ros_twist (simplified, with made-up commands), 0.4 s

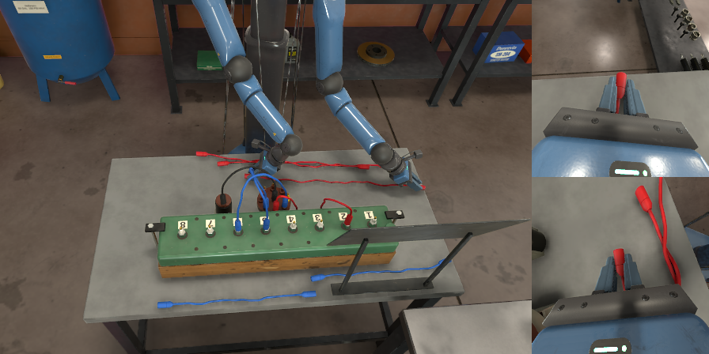R 418 48 835, 6 -58 -81, -100 -10 0, 18. L 337 666 835, -1 77 -64, 100 2 0, 18. Base. Camera 1343 201 2038, -61 -7 -79, -17 98 5

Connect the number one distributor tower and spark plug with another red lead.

right_twist: {linear: {x: -0.001, y: -0.001, z: 0.017}, angular: {x: 0.00, y: 0.00, z: 0.00}}
right_gripper: {position: 0.000}
left_twist: {linear: {x: 0.000, y: -0.001, z: 0.018}, angular: {x: 0.00, y: 0.00, z: 0.00}}
left_gripper: {position: 0.000}
cmd_vel: {linear: {x: 0.000, y: 0.000}, angular: {z: 0.000}}
